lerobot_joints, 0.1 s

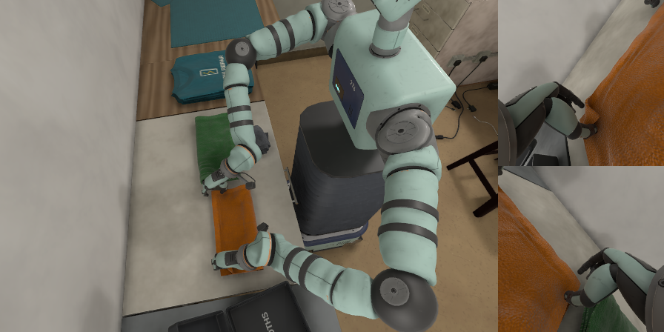R joints 98 10 -106 81 61 -75 132, 521 106 850, 17 2 -99, 98 10 17, 25, tips 13 12 103, 13 63 105, 6 36 62. L joints 68 83 -93 112 27 -42 98, 511 342 850, 18 6 -98, -98 11 -17, 24, tips 13 -14 104, 13 -63 105, 6 -37 62. Torso joints 249. Base. Camera 425 501 1648, -4 -51 -86, -98 17 -5
{"right_j1.pos": 97.8, "right_j2.pos": 10.2, "right_j3.pos": -105.6, "right_j4.pos": 80.6, "right_j5.pos": 61.2, "right_j6.pos": -74.8, "right_j7.pos": 132.1, "right_grip.pos": 31, "right_thumb_x.pos": 13.4, "right_thumb_y.pos": 12.0, "right_thumb_z.pos": 103.3, "right_index_x.pos": 12.8, "right_index_y.pos": 62.6, "right_index_z.pos": 105.1, "right_middle_x.pos": 5.6, "right_middle_y.pos": 36.1, "right_middle_z.pos": 62.2, "left_j1.pos": 67.6, "left_j2.pos": 82.7, "left_j3.pos": -92.7, "left_j4.pos": 111.8, "left_j5.pos": 26.7, "left_j6.pos": -41.6, "left_j7.pos": 97.7, "left_grip.pos": 29, "left_thumb_x.pos": 12.9, "left_thumb_y.pos": -13.7, "left_thumb_z.pos": 104.3, "left_index_x.pos": 12.9, "left_index_y.pos": -63.1, "left_index_z.pos": 105.4, "left_middle_x.pos": 5.6, "left_middle_y.pos": -36.7, "left_middle_z.pos": 62.3, "t1.pos": 248.7, "forward.pos": 0.0, "left.pos": 0.0, "turn_left.pos": 0.0}

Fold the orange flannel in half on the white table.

{"right_j1.pos": 97.4, "right_j2.pos": 9.9, "right_j3.pos": -105.6, "right_j4.pos": 79.1, "right_j5.pos": 60.8, "right_j6.pos": -73.8, "right_j7.pos": 131.1, "right_grip.pos": 35, "right_thumb_x.pos": 13.2, "right_thumb_y.pos": 9.0, "right_thumb_z.pos": 103.7, "right_index_x.pos": 13.1, "right_index_y.pos": 63.0, "right_index_z.pos": 104.8, "right_middle_x.pos": 5.6, "right_middle_y.pos": 36.1, "right_middle_z.pos": 62.3, "left_j1.pos": 67.7, "left_j2.pos": 81.2, "left_j3.pos": -92.8, "left_j4.pos": 110.9, "left_j5.pos": 27.2, "left_j6.pos": -44.0, "left_j7.pos": 97.9, "left_grip.pos": 37, "left_thumb_x.pos": 12.9, "left_thumb_y.pos": -8.0, "left_thumb_z.pos": 104.7, "left_index_x.pos": 13.0, "left_index_y.pos": -62.9, "left_index_z.pos": 105.4, "left_middle_x.pos": 5.6, "left_middle_y.pos": -36.7, "left_middle_z.pos": 62.5, "t1.pos": 248.2, "forward.pos": -0.1, "left.pos": 0.0, "turn_left.pos": 0.0}
